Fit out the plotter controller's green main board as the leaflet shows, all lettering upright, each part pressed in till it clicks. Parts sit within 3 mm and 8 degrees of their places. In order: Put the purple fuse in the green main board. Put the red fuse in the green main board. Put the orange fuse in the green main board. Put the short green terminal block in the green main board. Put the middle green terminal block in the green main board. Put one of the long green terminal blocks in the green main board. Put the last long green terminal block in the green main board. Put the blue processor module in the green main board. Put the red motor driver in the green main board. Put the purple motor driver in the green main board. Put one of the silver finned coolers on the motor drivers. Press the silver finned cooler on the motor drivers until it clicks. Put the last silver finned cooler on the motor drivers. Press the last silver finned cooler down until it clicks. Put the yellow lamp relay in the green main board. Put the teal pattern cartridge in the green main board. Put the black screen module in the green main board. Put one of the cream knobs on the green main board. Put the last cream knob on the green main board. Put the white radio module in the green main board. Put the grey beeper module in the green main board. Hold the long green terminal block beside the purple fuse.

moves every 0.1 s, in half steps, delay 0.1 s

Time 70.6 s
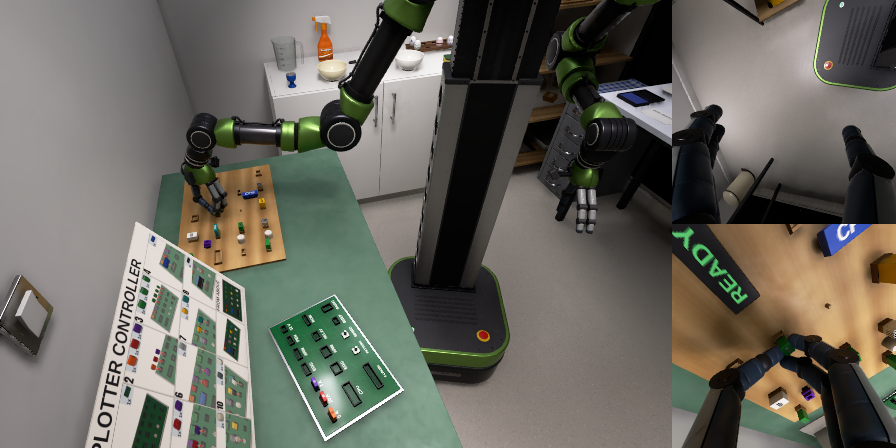C544 R404675455517596478594477474000t500492645i512512648m488501644e497619467 L646673433495593464512537592126t500575645i512426647m488426647e657600521

R523426465502494500500
R545428430502490498500i500474487 L502500500
R563440397502488498500
R578458372502488498500
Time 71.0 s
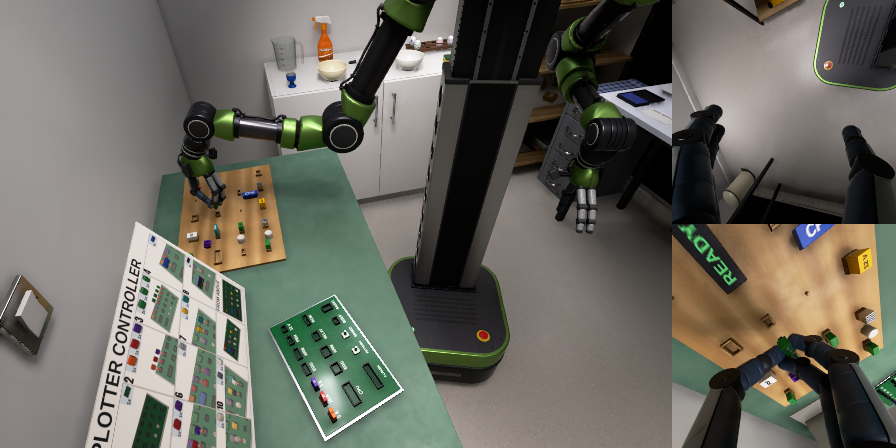C544 R406664451517596479595478476000t500493644i512513648m488499643e499619465 L646673433495593464512537592126t500575645i512426647m488426647e657600521

R587472358502488498500
R592484351502488498500
R594490348500490498500
R594494348500490498500
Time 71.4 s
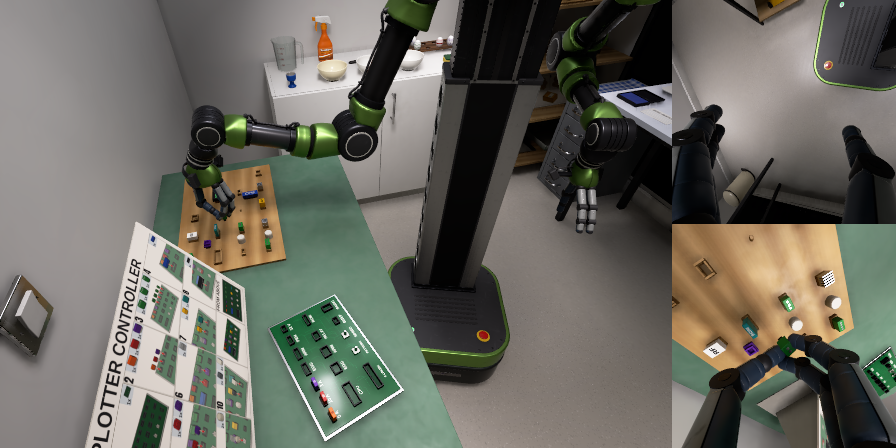C544 R419659429519596481596477482000t500493644i512513648m488499642e506622459 L646673433495593464512537592126t500575645i512426647m488426647e658600521

R594494348500490498500
R594498348500490498500
R594500348500490498500t500519490i500473486
R594502350500490498500
